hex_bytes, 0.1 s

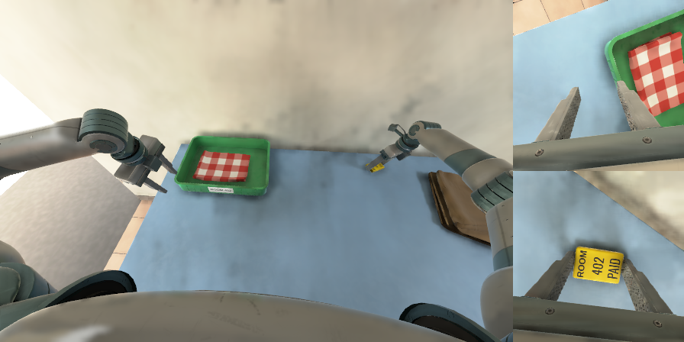R 598 664 550, -8 98 19, 93 0 36, 78. L -302 478 329, 2 98 21, 28 -21 94, 60. Base. Head 5 52. Camera 679, 0 79 61, 100 0 0

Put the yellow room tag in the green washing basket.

7FF7FE8058008008006F0800800800800800800873800800800800800
